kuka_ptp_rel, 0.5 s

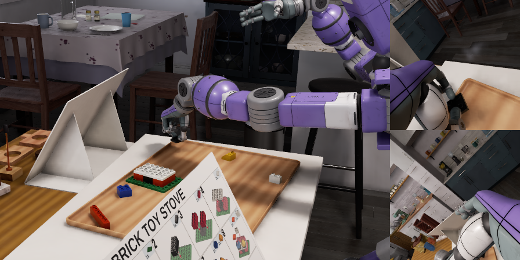R joints 77 71 3 116 -83 62 -91, 496 -248 417, 28 94 -21, 94 -31 -12, 96, tips 15 -12 123, 21 106 124, 4 106 125, -13 107 122. L joints 114 -1 -80 39 76 -53 2, 704 -76 36, -1 0 -100, -79 61 1, 7, tips 18 -31 106, 18 -63 108, 6 -44 65, -10 -41 58. Torso joints 323. Base. Camera 190 1570 680, 25 -91 -33, -96 -28 3

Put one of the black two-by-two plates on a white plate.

R: PTP_REL {A1 0.20, A2 0.01, A3 -0.15, A4 0.02, A5 -0.03, A6 0.02, A7 0.08}
L: PTP_REL {A1 1.87, A2 4.09, A3 -2.64, A4 5.06, A5 1.79, A6 -0.18, A7 3.16}
L: GRIP(0.0)
L: SET_middle({middle_x 0.0, middle_y -1.0, middle_z -1.0})
